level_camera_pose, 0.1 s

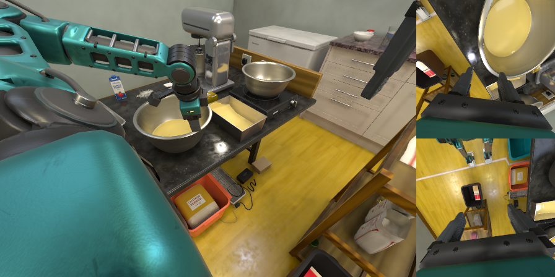R 215 85 136, 0 100 0, -62 0 79, 94. L -40 328 441, 8 94 34, -10 -33 94, 56. Camera 545, 0 68 73, 100 0 0
R554521284500600500438500579094 L490582360508594534490467594056

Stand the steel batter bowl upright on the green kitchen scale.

L478582355507593536503464593056
